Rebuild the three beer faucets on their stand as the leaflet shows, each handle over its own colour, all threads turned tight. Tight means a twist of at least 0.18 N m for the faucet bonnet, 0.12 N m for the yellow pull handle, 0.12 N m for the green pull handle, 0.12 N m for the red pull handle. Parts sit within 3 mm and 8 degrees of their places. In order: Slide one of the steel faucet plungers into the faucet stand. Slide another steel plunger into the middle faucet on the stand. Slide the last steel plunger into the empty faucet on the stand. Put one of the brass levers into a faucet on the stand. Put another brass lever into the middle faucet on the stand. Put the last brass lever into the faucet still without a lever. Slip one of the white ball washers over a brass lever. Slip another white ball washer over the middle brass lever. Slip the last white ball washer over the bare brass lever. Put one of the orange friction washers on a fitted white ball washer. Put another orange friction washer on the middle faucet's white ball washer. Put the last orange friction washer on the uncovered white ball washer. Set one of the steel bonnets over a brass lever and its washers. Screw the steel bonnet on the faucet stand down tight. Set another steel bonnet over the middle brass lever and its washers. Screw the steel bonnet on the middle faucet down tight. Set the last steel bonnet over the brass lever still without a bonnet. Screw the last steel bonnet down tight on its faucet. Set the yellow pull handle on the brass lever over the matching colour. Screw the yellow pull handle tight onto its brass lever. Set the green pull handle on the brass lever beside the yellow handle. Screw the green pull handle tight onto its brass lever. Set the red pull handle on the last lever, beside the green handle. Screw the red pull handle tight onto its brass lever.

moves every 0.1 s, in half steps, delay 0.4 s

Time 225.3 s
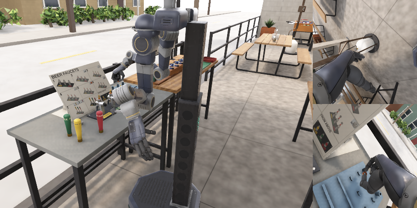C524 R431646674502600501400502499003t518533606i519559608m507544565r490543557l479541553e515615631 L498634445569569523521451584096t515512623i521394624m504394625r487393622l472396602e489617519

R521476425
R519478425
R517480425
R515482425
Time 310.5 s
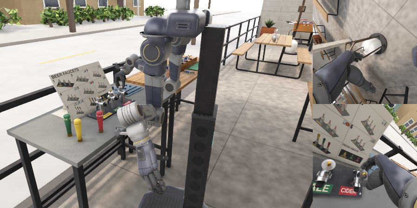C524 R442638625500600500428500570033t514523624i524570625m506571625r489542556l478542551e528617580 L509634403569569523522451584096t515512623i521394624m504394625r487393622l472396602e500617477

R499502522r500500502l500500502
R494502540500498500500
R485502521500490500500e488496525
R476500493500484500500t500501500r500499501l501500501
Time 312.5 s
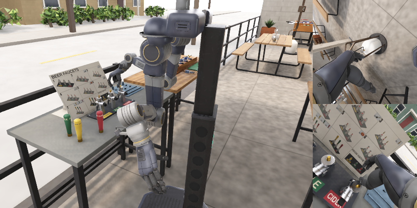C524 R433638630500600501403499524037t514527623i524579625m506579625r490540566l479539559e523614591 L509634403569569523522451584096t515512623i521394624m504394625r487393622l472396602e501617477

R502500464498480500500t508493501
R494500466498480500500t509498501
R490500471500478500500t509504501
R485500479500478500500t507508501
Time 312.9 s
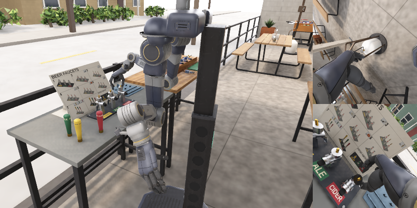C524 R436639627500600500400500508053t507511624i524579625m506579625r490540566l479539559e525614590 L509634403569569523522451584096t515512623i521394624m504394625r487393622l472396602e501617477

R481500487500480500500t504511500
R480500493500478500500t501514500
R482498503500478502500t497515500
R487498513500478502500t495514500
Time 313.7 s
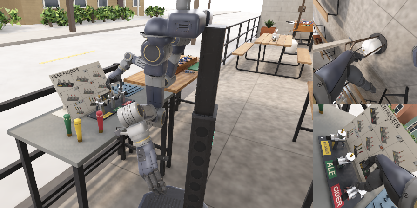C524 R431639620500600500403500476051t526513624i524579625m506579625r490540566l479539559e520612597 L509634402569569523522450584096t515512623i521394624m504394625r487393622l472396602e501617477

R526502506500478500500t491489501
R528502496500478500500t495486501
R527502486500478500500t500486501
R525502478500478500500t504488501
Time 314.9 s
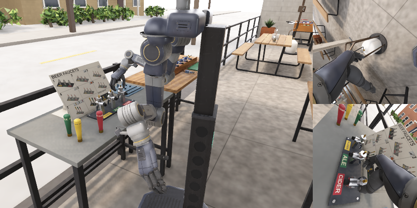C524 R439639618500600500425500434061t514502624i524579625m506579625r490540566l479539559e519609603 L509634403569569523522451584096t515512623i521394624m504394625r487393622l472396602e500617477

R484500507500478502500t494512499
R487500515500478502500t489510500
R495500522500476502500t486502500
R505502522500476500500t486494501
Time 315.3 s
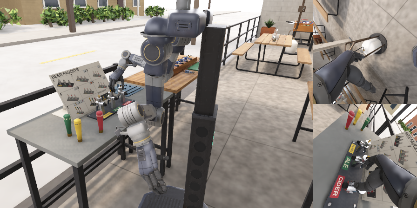C524 R436639615501600500436501423054t528510624i524579625m506579625r490540566l479539559e515606606 L509634402569569523522451584096t515512623i521394624m504394625r487393622l472396602e500617477

R517502519500478500500t485489501
R525502514500478500500t489485501
R532502506500478500500t495484501
R534502500500478500500t501485501
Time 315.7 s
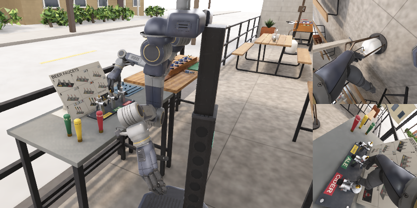C524 R434639617500600500450500413034t520529623i524579625m506579625r490540566l479539559e510602611 L509634402569569523522450584096t515512623i521394624m504394625r487393622l472396602e500617477

R533502492500478500500t505489501
R531502486500480498500t508494501
R533500492t511499501
R530500504498496498500t512504501
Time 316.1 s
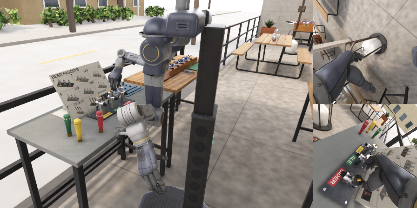C524 R438639620499600500465500406047t503517623i524579625m506579625r490540566l479539559e511601612 L509634403569569523522451584096t515512623i521394624m504394625r487393622l472396602e500617477

R503502522t508507501
R478502535500500500500t502506500
R480502525t499505500
R493500510
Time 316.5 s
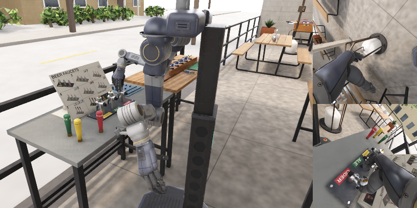C524 R445639619500600500475500403057t512507624i524579625m506579625r490540566l479539559e513602612 L509634403569569523522451584096t515512623i521394624m504394625r487393622l472396602e500617477

hold
hold
hold
hold
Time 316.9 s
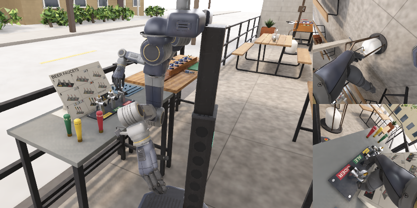C524 R442640625500600500476500403050t515513624i524579625m506579625r490540566l479539559e509598615 L509634403569569523522451584096t515512623i521394624m504394625r487393622l472396602e500617477

Rt500508500i500492500m500492500
Rt500512500i500488500m500488500
Rt500511500i500488500m500488500
R502498498t500510500i500495500m500495500
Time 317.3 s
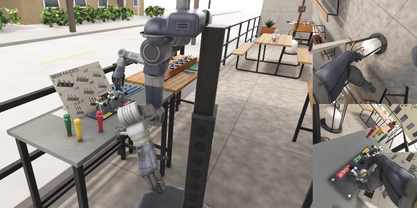C524 R442640625500600500476500403050t515514624i524579625m506579625r490540566l479539559e510598615 L509634403569569523522451584096t515512623i521394624m504394625r487393622l472396602e500617477

Rt500503500i500498500m500495500
Rt501505498i499496499m500496498
Rt502520494i498489497m500490496r500500497l500500498
Rt504533487i498483494m499484493
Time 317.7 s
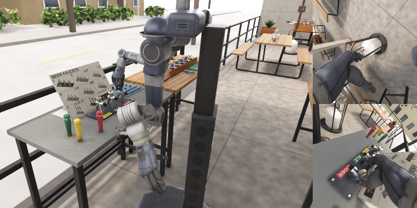C524 R442640625500600500476500403028t515525624i524568626m506567625r490540566l479539559e510598615 L509634403569569523522451584096t515512623i521394624m504394625r487393622l472396602e500617477

R502498498500520500500t504535485i498482493m499483492r500500497l501500497
R502498498500554500500t505536485i498481494m499482493r500500497
R502498498500578500500l501501498
R502498498500586500500r500500497l500500498
R502498498500568502500t506532487i496483494m500485493l500500498
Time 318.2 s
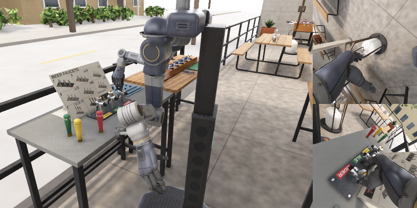C524 R442640625500600500474500404023t514527624i524566625m506565625r490540564l479539558e511599614 L509634403569569523522451584096t515512623i521394624m504394625r487393622l472396602e500617477

R502498498500532502500t507528490i497486495m501487494r500501497l500500498
R502498498500508500500t508524492i497488496m501488495r500501497l500501498
Rt508522493i498489497m500489496l500501498
R502498498t507520494m499490496r500501498l500501498
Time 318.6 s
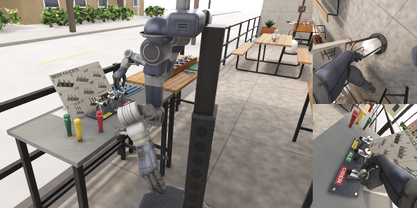C524 R442640625500600499426500433022t512527624i525565625m505565625r490540560l479540555e520609603 L509634403569569523522451584096t515512623i521394624m504394625r487393622l472396602e500617477

R502498498502522500500t506519494i498490497m500491496
R502500496502564500500t506518495r500501499l500501499
R502500498500592500500r500502499
R502498498500600500500t507524493i497488497m499489496
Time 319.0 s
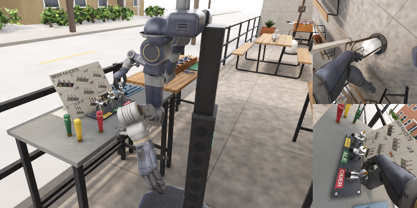C524 R442640625500600499421500439023t513527624i525565625m506565625r490541557l478541552e521609603 L509634403569569523522451584096t515512623i521394624m504394625r487393622l472396602e500617477

R502498500500578500500t507527491i497487496m499486495
R502498502502538500500t508529490i497487496m499485494
R502498502502510500500t509527490
Rt510526491i497489496
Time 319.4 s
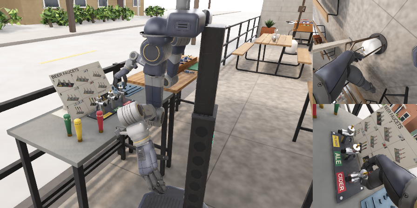C524 R442640624500600500401500485023t513527624i525564625m507566625r490543556l478542551e527615589 L509634403569569523522451584096t515512623i521394624m504394625r487393622l472396602e500617477

R502498504t510525492m500486494
R502498504500500500500t505513497i499495498m500493497
R502498502500498500500t499500500i501500500m499500500
R502498502500494500500t499499500i500501500m499501500
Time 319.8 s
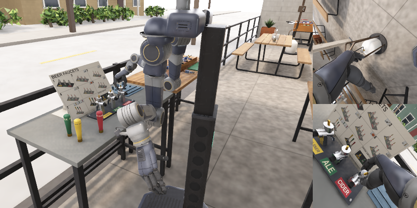C524 R442640624500600500401500510023t512527624i524563625m506566625r490543556l478542551e528616585 L509634402569569523522451584096t515512623i521394624m504394625r487393622l472396602e500617477

R502498502500490500500t500498500i500502500m500503500
R502500502500478500500t500497500i500503500m500504500e499496520
R502500500500462500500t501495500i500507500m500506500r500499502l500499501
R504500500500454500500t502496500i499507500m500504500r500496503l500500503
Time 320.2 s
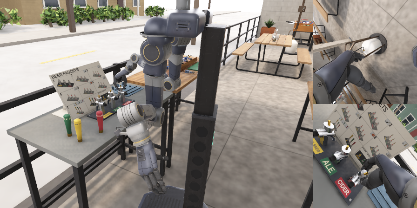C524 R442640624500600500400500509025t512525624i525565625m506567626r490543556l478542551e528616586 L509634402569569523522451584096t515512623i521394624m504394625r487393622l472396602e500617477

R502498500500454500500t503498500i499504500r500499505l500499503
R502498500500466500500t502500500r500499503l501498506
Rr499501505
Rl500500503
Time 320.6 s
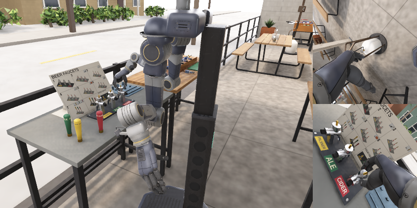C524 R442640624500600500401500487035t512521624i525570625m506572626r490542557l478541552e526614592 L509634403569569523522451584096t515512623i521394624m504394625r487393622l472396602e500617477

Rr500501503l500500502
Rr500500502
Rt501508500i500492500m501491500r500499502
Rt501504500i500498500m500498500
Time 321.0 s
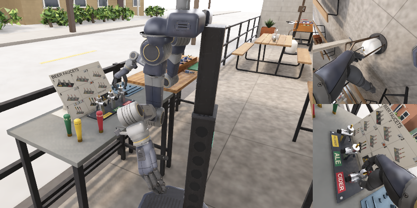C524 R442640625500600500405500468038t514520624i524573625m506573626r490541562l478539558e525613595 L509634403569569523522451584096t515512623i521394624m504394625r487393622l472396602e500617477

Rt501516496i499493498m500492497r500500499l501500499
Rt500499500i500495500m500494500r500500501l501500500
Ri500501500m500496500
Rt501511498i499496499m500496499r500499500
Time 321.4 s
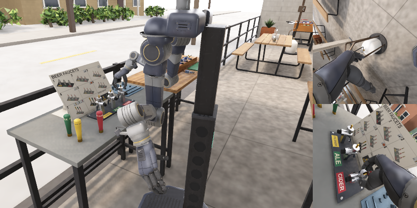C524 R442640625500600500405500468029t515525624i524568625m506568626r490541566l478539559e525613595 L509634403569569523522451584096t515512623i521394624m504394625r487393622l472396602e500617477

Rt503528491i498490497m499491495r500500497l500500498
Rt504538484i498484495m499486493
R502498498500514500500t504535485r500500497l501500497
R500498498500542500500t505535485i498482494m500483493r500500497
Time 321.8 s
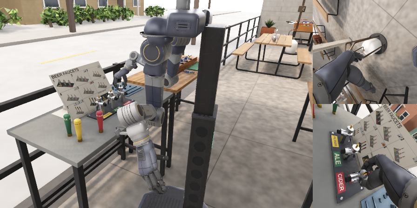C524 R442640625500600500405500468027t515525624i523567625m506566625r490540566l479539559e525613595 L509634403569569523522451584096t515512623i521394624m504394625r487393622l472396602e500617477

R500498498500562502500l501501498
R500498498500568502500t508535485r500500497l500500498
R500498500500554500500t511535485l500500498
R500498502502526500500t515535485i497485495m499482492r500501497l500500498
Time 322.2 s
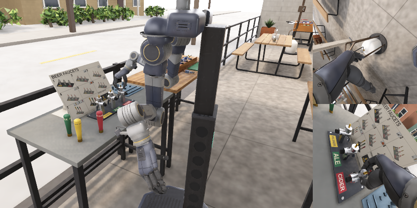C524 R442640625501600500402501482023t512528623i524566625m506566625r490540562l479539556e526614592 L509634403569569523522451584096t515512623i521394624m504394625r487393622l472396602e500617477

R500498504502508500500
R502498504t517535485i497487495r500501498l500501498
Rt517534486i497487496r500501498
R502500500500500500500
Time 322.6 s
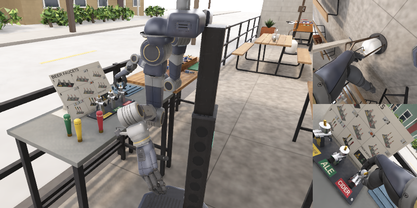C524 R442640624500600500402500518022t507528623i524564624m507567625r490540559l479540553e529616584 L509634402569569523522451584096t515512623i521394624m504394625r487393622l472396602e500617477

Rt516534485r500501499l500501499
hold
hold
R502500502500500500500t509522493i498492497m499489495
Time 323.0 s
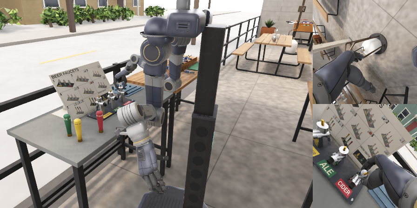C524 R442640624500600500402500519022t510528624i524564625m507567625r490542557l478541552e529616584 L509634403569569523522451584096t515512623i521394624m504394625r487393622l472396602e500617477

R502498504500498500500t501504499i500498499m500498499
R502498504500494500500t499499500i500501500m500501500
R502498502500486500500t499498500i500502500m500502500
R502500502500470500500t499497500i500503500m500503500
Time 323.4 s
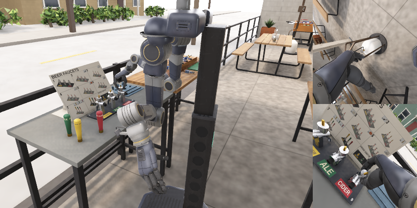C524 R442640624500600500402500518023t512528624i524564625m507567625r490542556l478542551e529616584 L509634403569569523522451584096t515512623i521394624m504394625r487393622l472396602e500617477

R502500502500456500500t500494500i500506500m500506500r500499502l500499501
R502498500500454500500t502494500i500506500m500504500r500497503l501498503
R502498500500460500500t503497500m499502500r500499506l501498506
R502498498500476500500t503500500r500500504l500499504
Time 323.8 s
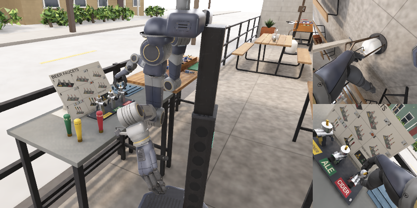C524 R442640624500600500400500505029t512524624i524567625m507569625r490542556l478542551e528615587 L509634403569569523522451584096t515512623i521394624m504394625r487393622l472396602e500617477

R502498498r500499503
Rt501501500r500500502l500500502
Rr500500502
Rt500504500i499497500m500496500r500501503l501500503
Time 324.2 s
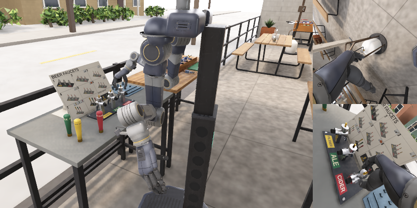C524 R442640625500600500403500477039t514519624i524573625m507573625r490540562l479539556e525614593 L509634403569569523522451584096t515512623i521394624m504394625r487393622l472396602e500617477

Rt500511500i499489500m500489500
Rt500511500
Rt501503499i500501500m500499499
Rt502516495i499496498m499495497r500500498l500500498
Rt504530489i498489496m499489494r500500497
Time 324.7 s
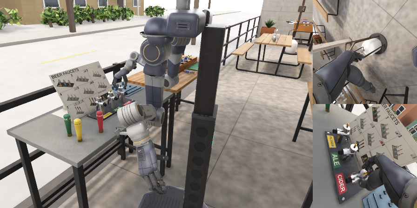C524 R442640625500600500403500476029t515524624i524569625m506569625r490540565l479539559e525614593 L509634403569569523522451584096t515512623i521394624m504394625r487393622l472396602e500617477

R502498498500506502500t504534486i498485495m499485493l501500497
R500498498500542500500i498485495r500500497
R500498498500580500500t505534486i498482495m500483493r499500497l501500498
R500498498502598500500l500500498
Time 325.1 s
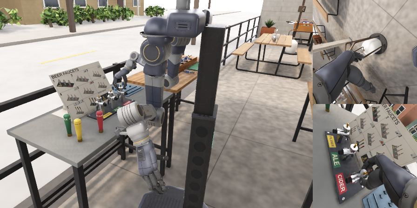C524 R442640625500600500403500476024t515527624i523567625m506567625r491541564l479539558e525614593 L509634403569569523522451584096t515512623i521394624m504394625r487393622l472396602e500617477

R500498502502596500500t512534486i497485495m500482493r500500497l500500498
R502498504502560502500
Rt518534486m498481492r500501497l500501498
R504498506
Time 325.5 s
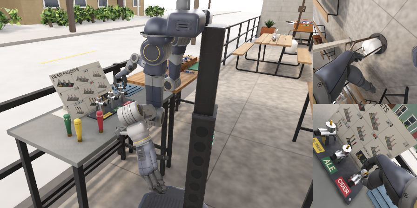C524 R442640624501600499403501526021t507529623i524564624m506567625r490540561l479539555e529616583 L509634402569569523522451584096t515512623i521394624m504394625r487393622l472396602e501617477

Rt520535485l500501498
R502500502500500500500
Rt520535485r500501499l500501499
hold
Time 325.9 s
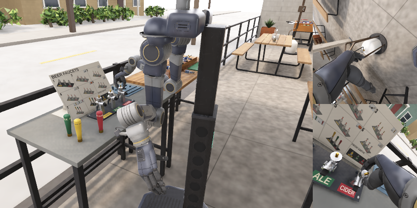C524 R441640624500600500413500549021t505529623i524563624m506567625r490541558l479540553e530617580 L509634402569569523522451584096t515512623i521394624m504394625r487393622l472396602e500617477

hold
R502500500500500500500t519536484i497487495r499501499
hold
hold
